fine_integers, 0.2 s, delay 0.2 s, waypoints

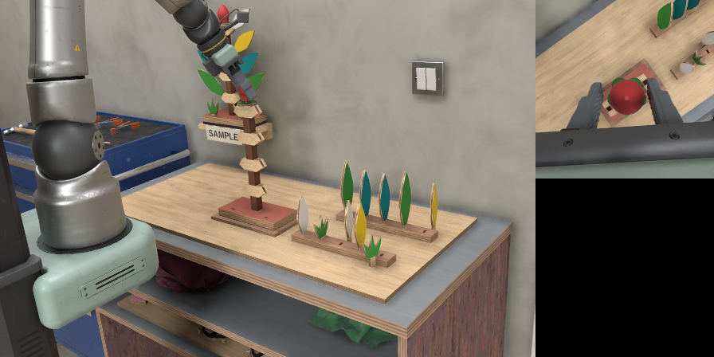R 520 26 326, 41 -26 -87, -51 -86 2, 48. Base. Camera -467 -902 593, 70 63 -33, 65 -76 -8
51963,2591,32600,28026,-7633,7226,4814,0,0,0

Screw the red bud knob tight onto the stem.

51844,2683,32674,30004,-6016,3670,4814,-2,-25,-2
